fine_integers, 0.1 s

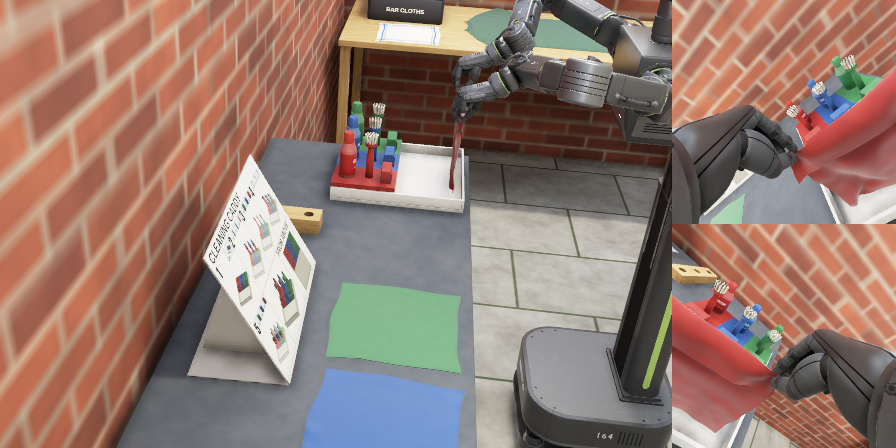R 525 -109 241, 26 0 -97, 97 0 26, 0, tips 14 31 104, 19 44 105, 6 41 106, -8 36 47, -18 36 43. L 527 113 241, 26 0 -97, -97 0 -26, 0, tips 13 -32 103, 20 -42 105, 4 -39 103, -8 -36 47, -18 -35 43. Base. Camera 644 2000 996, 8 -86 -50, -99 -12 4
52484,-10926,24138,20843,20741,2724,0,1365,3122,10418,1857,4350,10546,579,4106,10598,-849,3628,4718,-1838,3555,4308,52688,11282,24104,-20812,20792,-2719,0,1326,-3233,10274,1999,-4230,10544,419,-3911,10347,-847,-3626,4676,-1830,-3489,4273,0,0,0

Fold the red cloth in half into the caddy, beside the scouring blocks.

53202,-10865,21709,20956,20847,2601,0,1682,6025,8921,1611,2804,9803,300,2608,9646,-896,3578,4669,-1809,3555,4312,53455,11388,21626,-20811,20979,-2595,0,1629,-5557,9138,1539,-2685,9763,417,-2841,9667,-894,-3573,4715,-1780,-3416,4343,-1,-23,0
